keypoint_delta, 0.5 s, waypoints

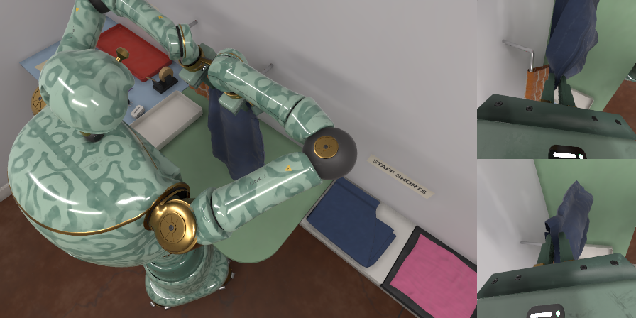R 21 633 556, 22 92 33, -60 40 -69, 12. L -82 636 648, 31 91 28, -59 41 -69, 9. Base. Camera 1129, 0 86 51, 100 1 0

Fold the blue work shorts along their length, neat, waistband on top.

R506500504520477524530481536 L506507504530481535521477525 B500500500
